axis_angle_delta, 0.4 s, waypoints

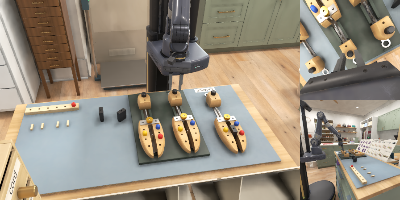R 420 -157 99, 25 -12 -96, -42 -91 0, 30. Base. Camera 1218 -551 766, -72 25 -64, 32 95 1

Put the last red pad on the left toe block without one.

position: -1.3 -5.4 4.0; rotation: 0.19 0.32 -0.93 5.8
base: 0.0 0.0 0.0
